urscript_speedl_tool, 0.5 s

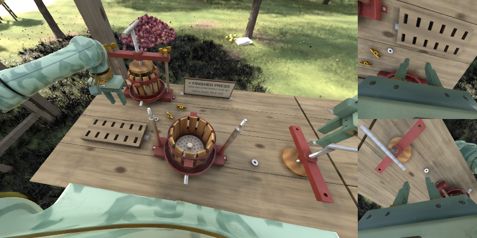R 419 313 168, -2 100 0, -63 -2 -78, 42. L -266 388 378, 1 100 0, -99 1 14, 42. Base. Head 9 54. Camera 1368, 0 81 59, 100 0 0

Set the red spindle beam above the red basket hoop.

speedl(in_tool([0.157, -0.128, 0.064, -0.01, 0.01, -0.89]), a=5) # right
rq_move(158) # right
speedl(in_tool([0.000, 0.000, 0.000, 0.00, 0.00, 0.00]), a=5) # left
rq_move(158) # left
set_base([0.000, 0.000, 0.000])
set_head([0.00, 0.00])
